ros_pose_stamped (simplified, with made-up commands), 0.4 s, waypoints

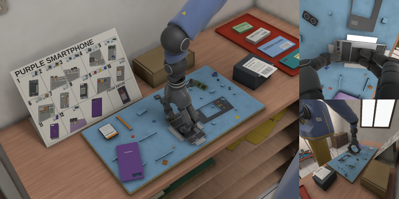R 633 -4 35, -2 1 -100, -100 7 2, 54, tips 0 -37 163, 15 39 167, -15 39 167. Camera -46 645 1034, 58 -45 -68, -67 -74 -8
pose: {position: {x: 0.6325, y: -0.0041, z: 0.0349}, orientation: {x: 0.682, y: -0.731, z: -0.010, w: 0.006}}
gripper: {position: 0.0541}
thumb: {thumb_x: 0.0000, thumb_y: -0.0373, thumb_z: 0.1627}
index: {index_x: 0.0152, index_y: 0.0393, index_z: 0.1673}
middle: {middle_x: -0.0152, middle_y: 0.0394, middle_z: 0.1673}

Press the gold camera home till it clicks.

pose: {position: {x: 0.6294, y: -0.0046, z: 0.0208}, orientation: {x: 0.683, y: -0.730, z: -0.019, w: 0.015}}
gripper: {position: 0.0618}
thumb: {thumb_x: 0.0000, thumb_y: -0.0455, thumb_z: 0.1689}
index: {index_x: 0.0152, index_y: 0.0397, index_z: 0.1671}
middle: {middle_x: -0.0152, middle_y: 0.0397, middle_z: 0.1671}
